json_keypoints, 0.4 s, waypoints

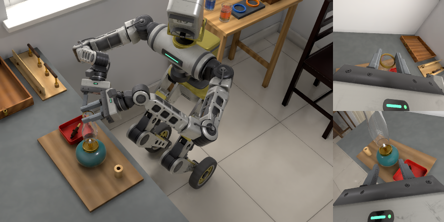R 523 -36 930, 65 51 -56, 62 -79 0, 55. L 618 40 1049, 74 -55 -38, -57 -82 8, 38. Base. Camera 1226 854 2197, -54 -41 -74, -67 73 9
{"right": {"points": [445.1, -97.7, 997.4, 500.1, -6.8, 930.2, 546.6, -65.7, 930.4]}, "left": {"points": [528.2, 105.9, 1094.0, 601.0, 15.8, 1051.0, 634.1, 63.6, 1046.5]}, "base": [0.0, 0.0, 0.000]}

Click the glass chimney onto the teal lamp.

{"right": {"points": [445.3, -97.6, 997.3, 500.3, -6.7, 930.1, 546.7, -65.6, 930.2]}, "left": {"points": [529.6, 106.6, 1058.5, 605.1, 20.5, 1015.1, 632.7, 60.4, 1011.3]}, "base": [-0.2, 0.0, 0.000]}
